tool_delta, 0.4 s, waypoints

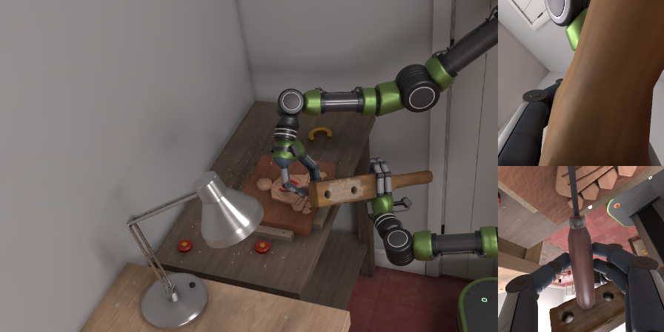R -23 1140 1279, 33 84 -44, 80 0 60, 22, tips 0 -19 145, 12 20 145, -12 20 146. L 163 1088 1293, 0 -70 71, -36 66 65, 0, tips 0 1 142, 12 -2 144, -12 -7 142. Base. Camera 1275, -10 63 77, 99 16 0

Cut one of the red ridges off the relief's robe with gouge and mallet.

R500501500500501500485t500524489i500479491m500481492 L501489501500501508500t500482488i500516493m500506497 B500500500
